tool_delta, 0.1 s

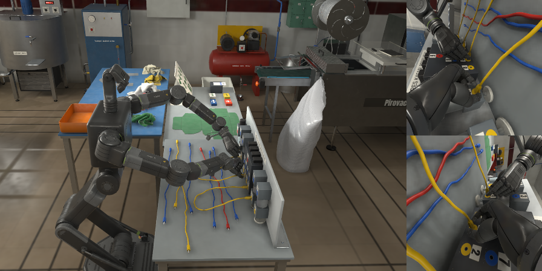R 238 1130 1631, 65 76 5, -9 0 100, 10, tips 15 29 124, 16 65 125, 7 44 69, -10 41 63, -22 40 57. L 233 1113 1796, 65 76 0, 0 0 100, 10, tips 15 -29 125, 15 -65 126, 7 -45 70, -10 -41 62, -21 -39 57. Base. Camera 1181, 1 48 88, 100 -3 0

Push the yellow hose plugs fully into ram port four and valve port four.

R501501500500500500499t500500500i500500500m500500502r500500502l500500501 L500500500500500500499t500500500i500500500m500500502r500500502l501500502
